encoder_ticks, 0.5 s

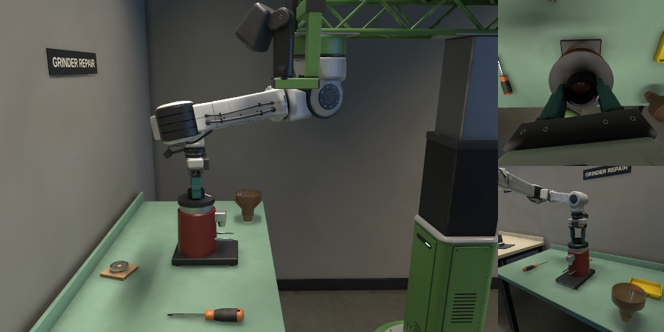R joints -24 82 101 107 -79 -82 86, 680 -212 237, 0 0 -100, 15 -99 0, 54. Torso joints 510. Base. Camera 541 1062 640, -3 -97 -24, -100 3 0
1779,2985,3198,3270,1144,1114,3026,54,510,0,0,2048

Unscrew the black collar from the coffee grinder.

1770,2941,3158,3271,1172,1065,2359,45,510,0,0,2048
